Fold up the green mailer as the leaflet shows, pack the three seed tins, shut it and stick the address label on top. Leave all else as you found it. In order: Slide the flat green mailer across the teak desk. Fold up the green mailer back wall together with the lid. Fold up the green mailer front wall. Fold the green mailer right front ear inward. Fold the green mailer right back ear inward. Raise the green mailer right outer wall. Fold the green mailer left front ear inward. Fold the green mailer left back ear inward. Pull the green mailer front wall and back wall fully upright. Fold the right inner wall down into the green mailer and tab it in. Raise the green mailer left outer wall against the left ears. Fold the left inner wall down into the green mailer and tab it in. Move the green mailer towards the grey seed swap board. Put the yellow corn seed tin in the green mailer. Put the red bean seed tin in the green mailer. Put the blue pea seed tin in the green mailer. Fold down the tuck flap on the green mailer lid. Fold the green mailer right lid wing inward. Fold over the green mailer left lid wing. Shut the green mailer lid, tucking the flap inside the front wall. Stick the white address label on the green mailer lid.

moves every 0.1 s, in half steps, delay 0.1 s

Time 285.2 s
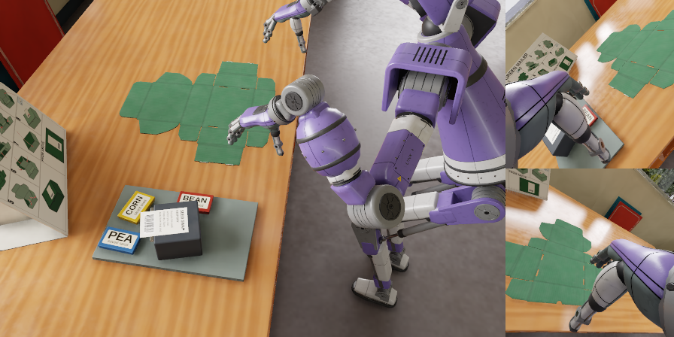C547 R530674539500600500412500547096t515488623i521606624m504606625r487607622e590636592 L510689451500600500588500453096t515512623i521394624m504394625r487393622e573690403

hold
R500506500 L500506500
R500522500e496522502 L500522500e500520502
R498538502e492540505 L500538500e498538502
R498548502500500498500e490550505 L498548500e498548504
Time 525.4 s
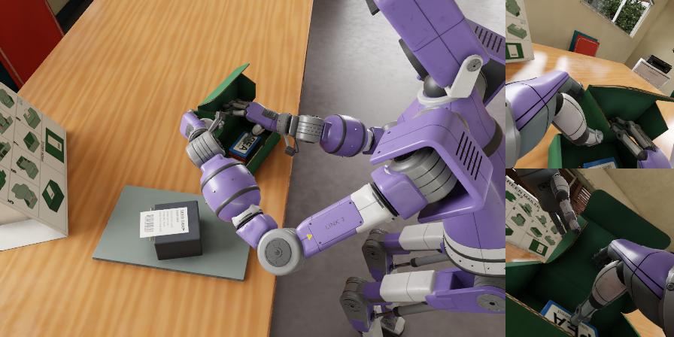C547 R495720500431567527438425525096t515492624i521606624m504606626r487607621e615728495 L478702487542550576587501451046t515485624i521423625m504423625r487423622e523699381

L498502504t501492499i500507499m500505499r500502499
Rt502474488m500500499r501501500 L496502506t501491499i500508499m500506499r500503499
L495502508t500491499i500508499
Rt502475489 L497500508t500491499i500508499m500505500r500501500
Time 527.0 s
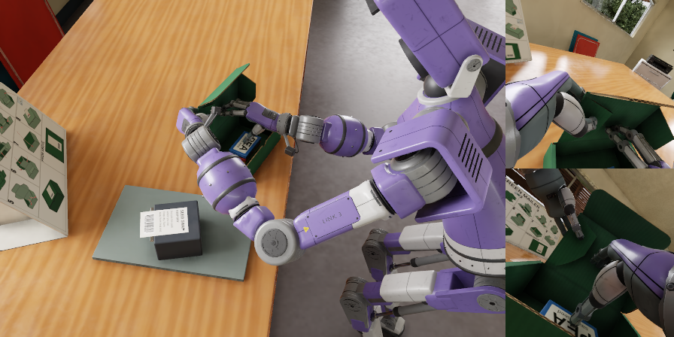C547 R495720500431567527438425525096t515493625i521606624m504606625r488607621e615728495 L475702492542550576587501451003t515462622i521444623m504443623r487433621e521698386

R502506500e503500510 Lt502483494i499510497m500504499r500503500
R506486496t503480491e496494528 Lt502482493i499511496m500505498
R529460484t502484493r500500501e503488542 Lt502481492i500513495m501506498r500503499
R554434470e515492533 Lt502480491i500515494m501508497r500503499
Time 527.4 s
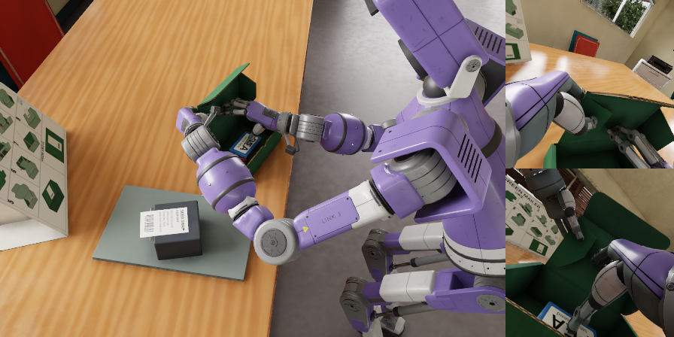C547 R496718499431568527437426525096t518480620i521606624m504606625r488607621e614727498 L475702492542550576587501451002t515461622i520444624m504443624r487436621e521698386

R569428460t497509504e519502509 Lt502479491
R573436456500500498500t497513506e517508491 Lt501482493i499512495m500506497
R570448446495498486500e493502491
R561458439492498475500t499506502e456488503
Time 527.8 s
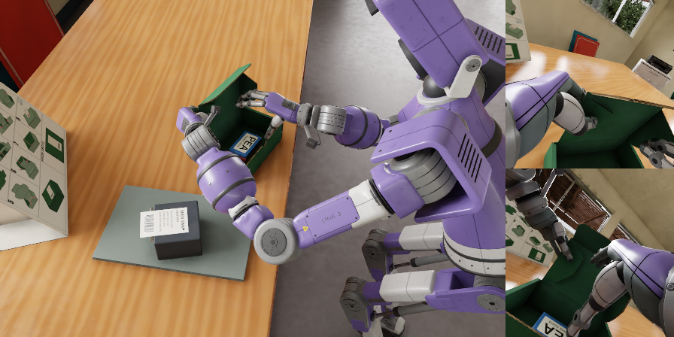C547 R510704491431567527438426525096t516482621i521606624m504606625r488607622e618727502 L475702492542550576587501451002t515461622i521445624m505444624r487438620e521698386

R551470434489498469500e430480498
R541480435487498465500e423484468 Lt501481492i499513495m500507497
R535486437487496461500
R533486439487496463500
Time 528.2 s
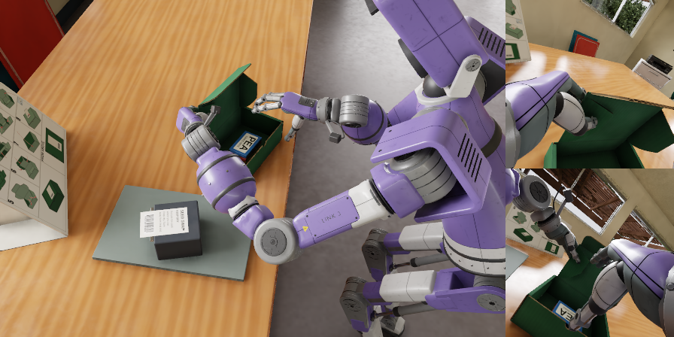C547 R522698476449584519421446530096t515488623i521606624m504606625r488607622e601723495 L475702492542550576587501451002t515461623i521445624m504444624r487438620e521698386

R521492462492496477500
hold
hold
R500500500
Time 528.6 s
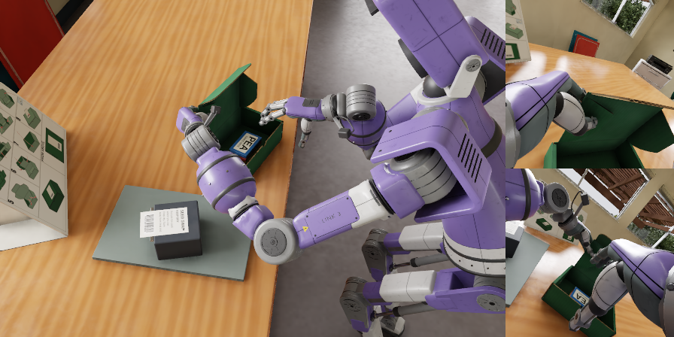C547 R527696469461591514414459530096t515488623i521606624m504606625r488607622e596722490 L475702492542550576587501451002t515462623i521445624m504444624r487438620e521698386

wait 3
Lt501479491i499514494m501508496r500501500
Lt501477490i499515493
hold
Lt501481493i498513495m500507497
Lt501478491i498514494m500508497r500501500
Lt502475489i498516493m500509496
Lt503471486i499519491m500510495r500502500
Lt503471485
Lt503470485i500521490m500512494r500502500
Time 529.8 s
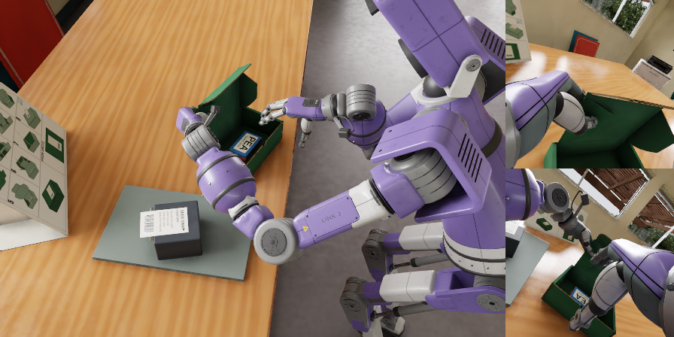C547 R527696469461591513414459530096t515488623i521606624m504606625r488607622e596722489 L475701492542550576587501451001t514461623i518445624m504444625r488441620e521698386

hold
hold
Li498520491r500502500
hold
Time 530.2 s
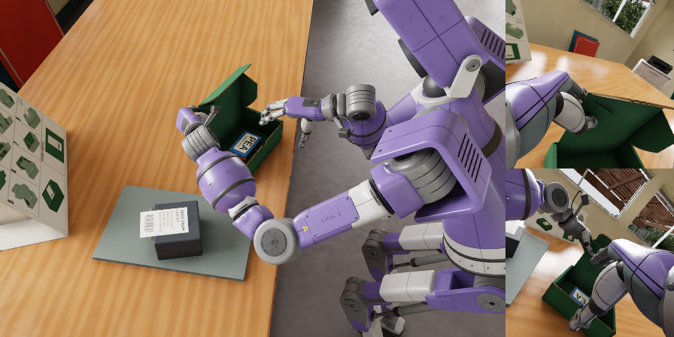C547 R527696469461591513414459530096t515488623i521606624m504606625r488607622e596722489 L475702492542550576587501451001t515461623i522445624m504445624r488442620e521698386

hold
Li501520490r501503499
hold
hold
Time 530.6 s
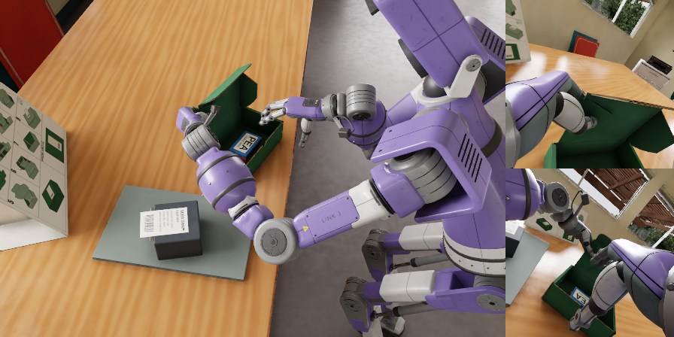C547 R527696469461591513414459530096t515488623i521606624m504606625r488607622e596722489 L475701492542550576587501451001t514461623i520445625m504445624r488444620e521698386

hold
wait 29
Rt500509502i500492502m500496501r500497500 L514502497505508510500
Rt500515502i500487502m500490501r500492500 L525504492510516521500
Rt500517501i500485501m500487500r500489500 L531508488514516527500
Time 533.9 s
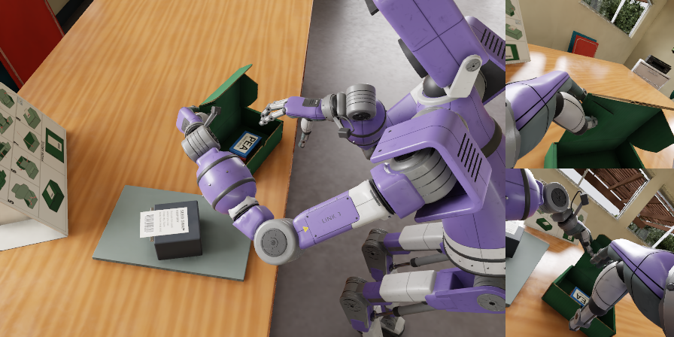C547 R527696469461591513414459530095t515493624i521601625m504604625r488605622e596722489 L477702491543550575585507448001t515462623i522446625m504445624r488444620e523700385

Rt500513500i500489500m500489500r500490499 L533510487514514529500r500503499
Rt499511500i500490500m500489500r500489500 L533514485512512529500
Ri500490500m500488500r499489500 L531518486512512529500
Rt500505500i500496500m500489500r499488500 L531522484512512531500
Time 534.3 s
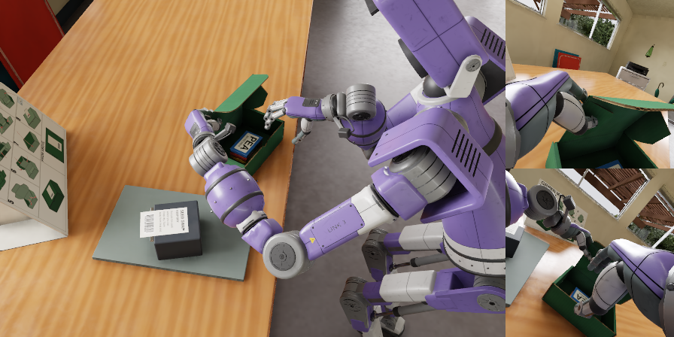C547 R527696469461591513414459530064t515509624i521586626m504590626r488592622e596722489 L482703489540551577577527442001t515462623i522446625m504445624r488445620e527704381

Ri500496500m500495500r500495500 L531524486511510531500e531526484
Rt500503500m500500499r500496500 L527528486510510529500
Rt501512499i500492499m500498499 L525530488511510531500
Rt500501500i500498500m500499500 L523534488509510531500
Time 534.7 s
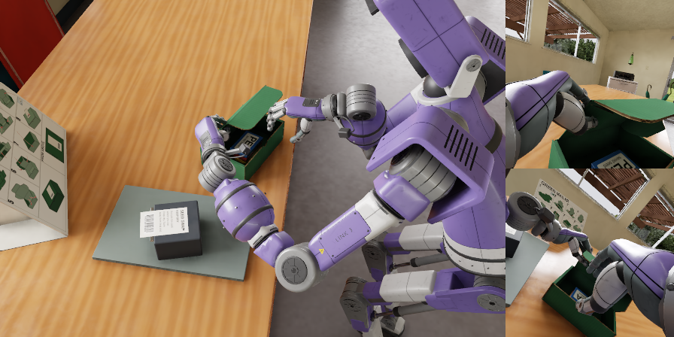C547 R527696469461591513414459530050t515515624i521579626m504581625r487581622e596722489 L489707485533552579562552441001t515463624i522447624m504445624r488445620e536712378

R494500504t500497500i500502500 L521534490506510530500
R468498525505502512500 L512526495503506518500i498517491
R437496545508504523500
R426496556510504527500e512494555 Lt503467483i499516492m501511495
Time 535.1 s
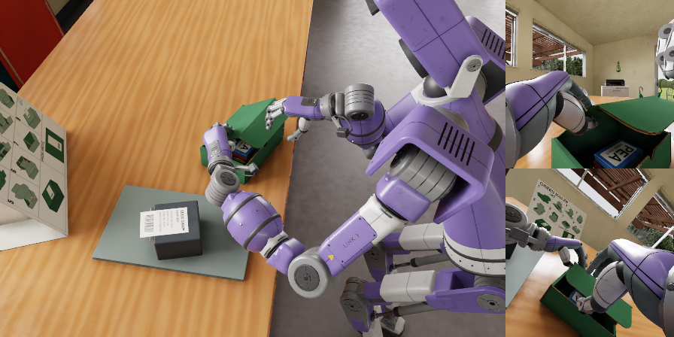C547 R522696472456588516417453530049t515515624i521579626m504580625r487580622e598722493 L492711483527553581549565441002t514464624i519448623m504445624r488445620e540715378

R430496552510504527500e504482574
R455498534505502518500e500484556
R483500513
L500508502
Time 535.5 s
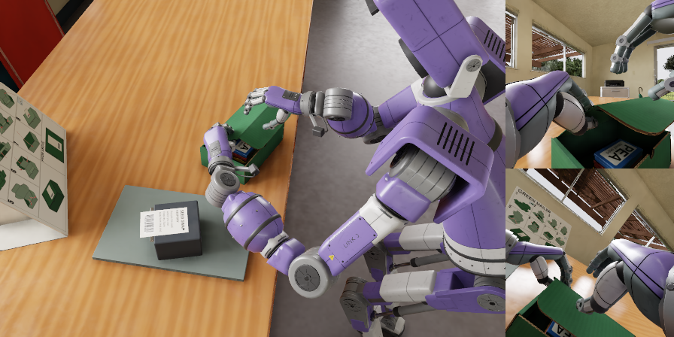C547 R510695481444580522425440529050t515515624i521579626m504580625r487580622e598719504 L492712483527553581549565441002t514464624i521448624m504445624r488445620e540716378

hold
R500504500
R498514502500502500500
R494524504
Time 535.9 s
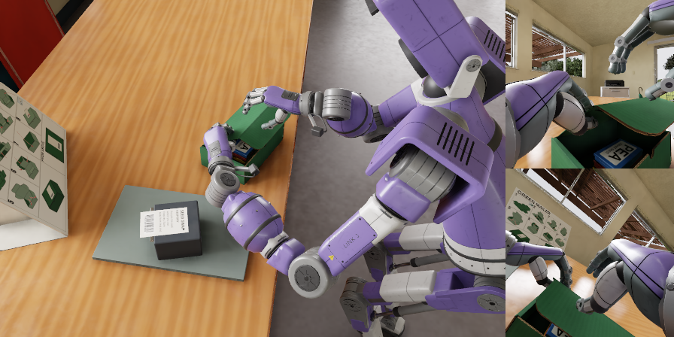C547 R510696482444580522426440529050t515515624i521579626m504580625r487580622e599720503 L492712483527553581549565441002t514464624i521448624m504445624r488445620e540716378

R492530507500502500500
R494532506
R492532507
R489530507 Lt503466483i499515494m501510496r500502499
